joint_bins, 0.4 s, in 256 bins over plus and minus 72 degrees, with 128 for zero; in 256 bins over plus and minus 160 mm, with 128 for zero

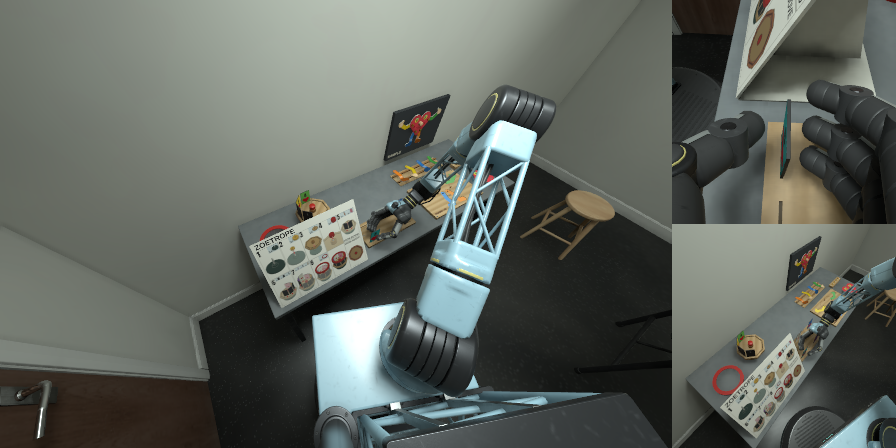R joints 35 56 12 104 27 66 -68, 549 -70 86, -31 75 -58, 93 37 0, 29, tips 0 -28 176, 30 26 178, 0 25 178, -30 26 178. Torso joints 555. Camera 13 192 918, 59 -8 -81, -14 -99 0

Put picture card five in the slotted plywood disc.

128 128 128 128 128 128 128 2 128 141 127 128 128 128 128 119 127 128 128 128 128
